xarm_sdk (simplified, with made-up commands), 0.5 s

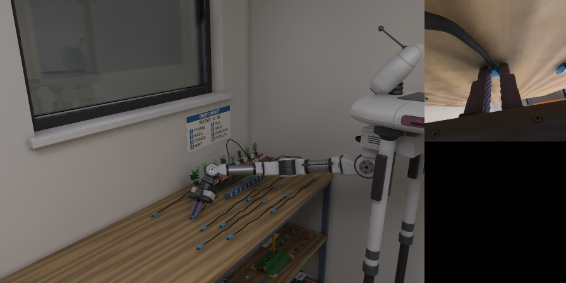R 771 539 876, -20 67 -72, -96 -29 0, 13. Base. Camera -434 1386 1660, 75 -60 -28, -63 -77 -3
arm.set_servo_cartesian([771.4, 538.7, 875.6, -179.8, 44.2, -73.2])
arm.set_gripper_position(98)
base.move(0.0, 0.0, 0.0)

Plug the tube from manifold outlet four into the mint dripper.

arm.set_servo_cartesian([772.7, 538.9, 907.7, -179.6, 44.1, -73.2])
arm.set_gripper_position(0)
base.move(0.1, 0.0, 0.0)
